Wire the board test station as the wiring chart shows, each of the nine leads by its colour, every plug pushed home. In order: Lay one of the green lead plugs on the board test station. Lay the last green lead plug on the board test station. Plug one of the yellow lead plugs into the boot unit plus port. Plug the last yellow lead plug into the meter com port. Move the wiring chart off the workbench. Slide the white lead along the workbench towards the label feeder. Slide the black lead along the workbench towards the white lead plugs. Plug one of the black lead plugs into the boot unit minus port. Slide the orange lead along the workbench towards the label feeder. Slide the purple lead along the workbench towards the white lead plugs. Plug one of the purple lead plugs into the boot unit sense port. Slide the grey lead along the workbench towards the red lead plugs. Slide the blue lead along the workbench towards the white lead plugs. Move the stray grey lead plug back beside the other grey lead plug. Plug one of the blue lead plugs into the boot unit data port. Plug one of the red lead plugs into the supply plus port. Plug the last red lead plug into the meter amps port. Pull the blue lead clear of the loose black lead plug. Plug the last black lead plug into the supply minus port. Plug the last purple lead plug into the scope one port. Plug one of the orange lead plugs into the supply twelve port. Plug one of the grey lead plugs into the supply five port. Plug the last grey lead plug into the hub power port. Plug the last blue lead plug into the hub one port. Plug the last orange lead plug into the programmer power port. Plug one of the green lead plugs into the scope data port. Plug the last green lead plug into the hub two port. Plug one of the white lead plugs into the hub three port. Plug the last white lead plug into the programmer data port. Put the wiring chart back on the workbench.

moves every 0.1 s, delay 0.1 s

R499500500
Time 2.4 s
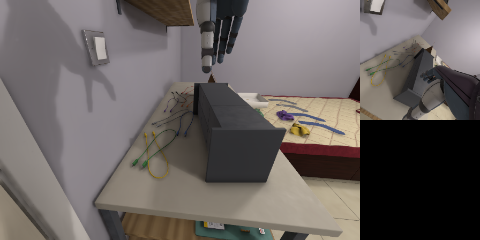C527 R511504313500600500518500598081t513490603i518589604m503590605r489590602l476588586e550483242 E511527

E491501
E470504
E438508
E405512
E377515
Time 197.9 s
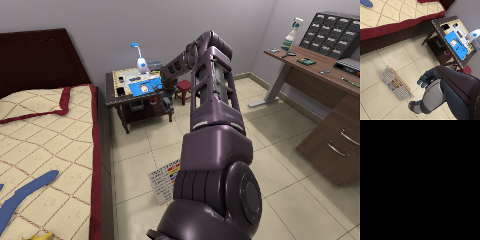C544 R487619390530587462447549570041t512513604i518566605m503566606r489566602l477568592e518534344 E435544

R500476499e500479500
R500479499e500481500
R500480499e500482501
R500477499e500479501
R500474499e500477500
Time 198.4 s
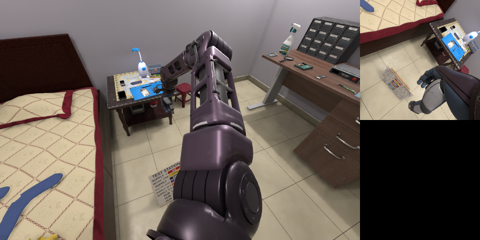C544 R487619390530587462447549570041t512513604i518566605m503566606r489566602l477568592e518534344 E435544

R500477498e500479500
R500479498e500481500
R500481499e500483501
R500478499e500481501
R500478499e500480501
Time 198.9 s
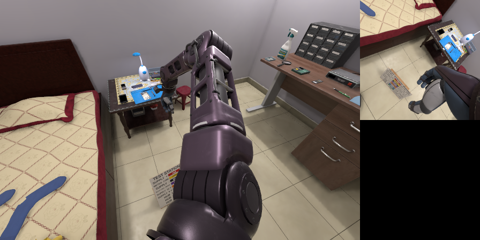C544 R487619390530587462447549570041t512513604i518566605m503566606r489566602l477568592e518535344 E435544

R500475498e500478500
R500478498e501480500
R500478499e500481501
R500477499e500480501
R500477499e500479501
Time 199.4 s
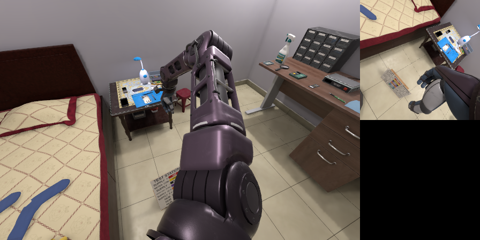C544 R487619390530587462447549570041t512513604i518566605m503566606r489566602l477568592e518535344 E435544

R500476498e500478500
R500478498e500480501
R500477499e500479500
R500477499e500480501
R500477499e500479501
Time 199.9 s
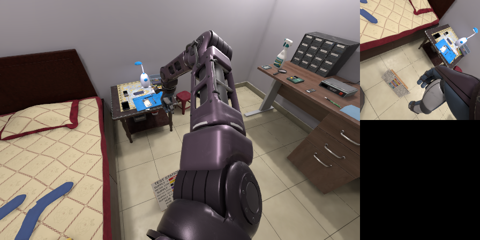C544 R487619390530587462447549570041t512513604i518566605m503566606r489566602l477568592e518534344 E435544

R500479498e499480501
R500483498e498483501
R500487498e499488501
R500492499e500494501
Re500498501
